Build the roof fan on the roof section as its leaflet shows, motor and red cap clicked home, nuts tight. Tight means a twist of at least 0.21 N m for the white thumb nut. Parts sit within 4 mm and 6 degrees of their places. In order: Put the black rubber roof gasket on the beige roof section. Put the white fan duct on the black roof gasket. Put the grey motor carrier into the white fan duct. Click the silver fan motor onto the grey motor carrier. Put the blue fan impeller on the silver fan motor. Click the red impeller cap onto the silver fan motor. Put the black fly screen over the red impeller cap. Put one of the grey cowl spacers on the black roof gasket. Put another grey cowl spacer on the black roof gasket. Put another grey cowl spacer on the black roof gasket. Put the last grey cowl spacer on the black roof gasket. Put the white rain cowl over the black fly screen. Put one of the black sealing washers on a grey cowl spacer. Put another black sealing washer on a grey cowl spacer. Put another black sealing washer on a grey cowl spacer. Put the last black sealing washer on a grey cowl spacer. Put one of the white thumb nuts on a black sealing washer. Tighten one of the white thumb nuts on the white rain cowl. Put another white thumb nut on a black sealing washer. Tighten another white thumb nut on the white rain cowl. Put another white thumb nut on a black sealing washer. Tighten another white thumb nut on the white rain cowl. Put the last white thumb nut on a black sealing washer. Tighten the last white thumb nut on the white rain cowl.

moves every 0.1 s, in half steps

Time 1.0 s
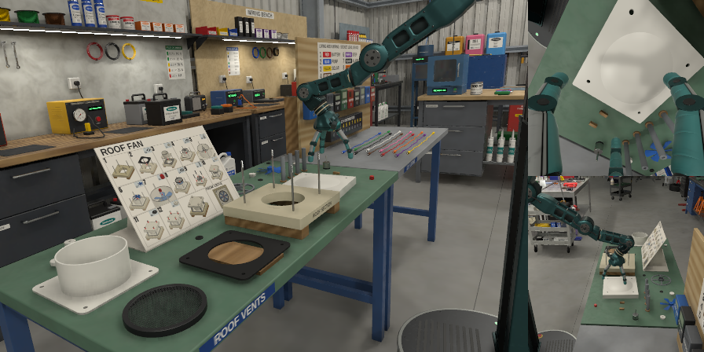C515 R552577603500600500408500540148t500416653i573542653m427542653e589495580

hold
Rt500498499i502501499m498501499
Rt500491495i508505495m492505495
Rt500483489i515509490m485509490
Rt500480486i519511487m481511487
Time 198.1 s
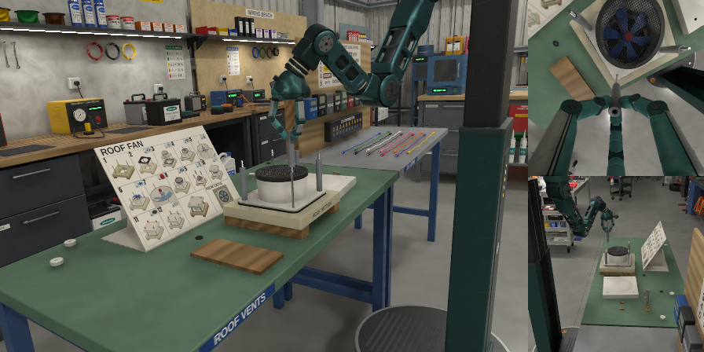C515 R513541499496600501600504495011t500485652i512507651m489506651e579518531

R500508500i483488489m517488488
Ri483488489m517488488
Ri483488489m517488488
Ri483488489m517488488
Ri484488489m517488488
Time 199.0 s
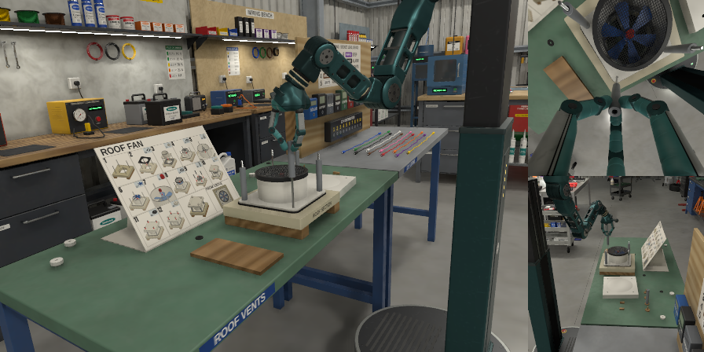C515 R513547499496600501600504495011t500485652i512507651m489506651e581519533

R500564500i484488489m517488488
R502566500500500502500i484488489m517488488
R502562500i484488489m517488488
R500552500i484488489m517488488
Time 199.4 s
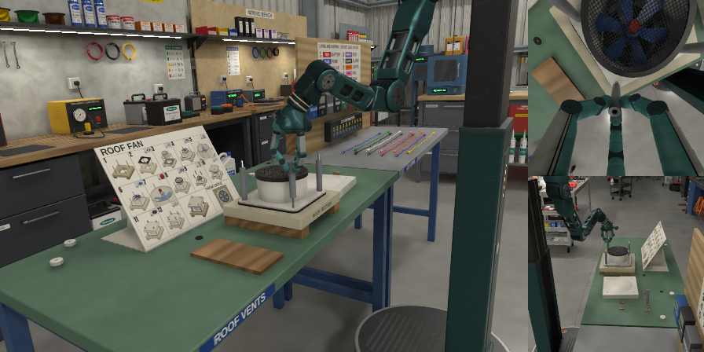C515 R513562499496600501600504495011t500485652i512507651m489506651e584522535

R500542500i484488489m517488488
R500532500i484488489m517488488
R500518500t500509496i492494495m509493495
R500506500t500499500i499500500m501500500
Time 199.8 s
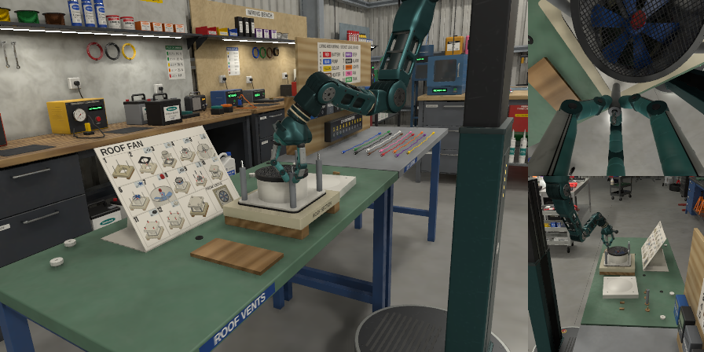C515 R513569499496600501600504495012t500484652i512507651m489506651e586523536

Ri501500500m499500500
Rt500499500i501501500m499501500
Rt500499499i502501499m498501499
Rt500498500i502501500
Rt500494500i506503500m493504500
Ri505503501
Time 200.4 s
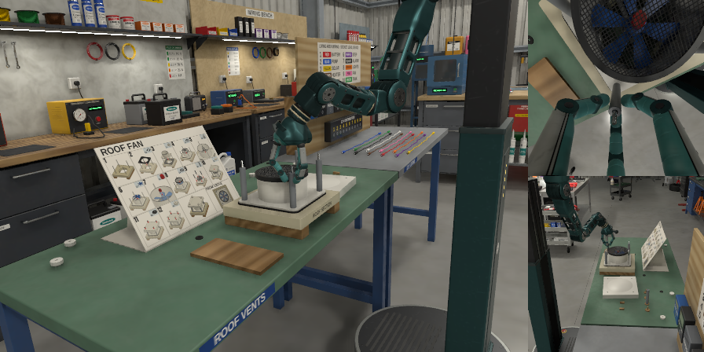C515 R513569499496600501600504495022t500479652i516509651m484509651e586523536

Rt500497500m494503501
Ri502501501
R500500500i502501501
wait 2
R500480500
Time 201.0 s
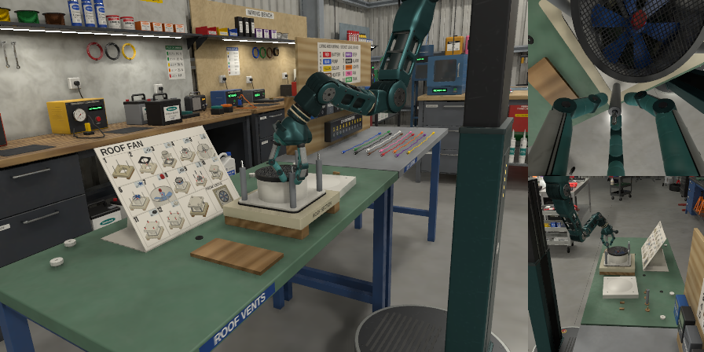C515 R513569499496600501600504495029t500477652i520512653m480511652e586523536

R500458500
R500438500
R502428502t500498501i502501500m498501501
R502438509502502498500
